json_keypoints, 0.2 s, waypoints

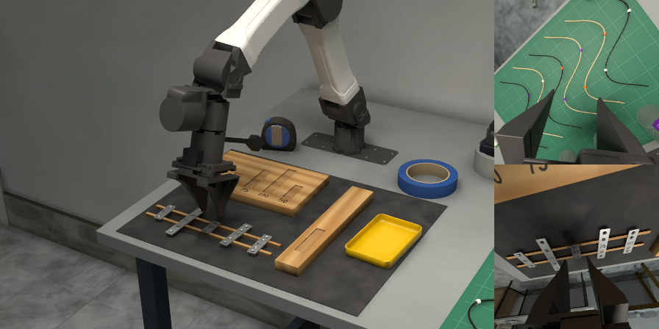R 460 -365 44, 34 1 -94, -1 100 1, 33. L 350 311 113, 34 -7 -94, -73 -65 -22, 75. Camera 1454 390 790, -73 -50 -47, -55 84 -4
{"right": {"points": [419.7, -366.5, 156.5, 460.5, -391.5, 43.2, 459.8, -338.0, 43.8]}, "left": {"points": [308.3, 319.1, 225.6, 315.1, 279.7, 102.9, 384.0, 341.7, 123.5]}}

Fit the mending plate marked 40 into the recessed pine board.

{"right": {"points": [420.7, -366.7, 156.3, 462.4, -392.0, 43.4, 461.6, -338.6, 43.8]}}
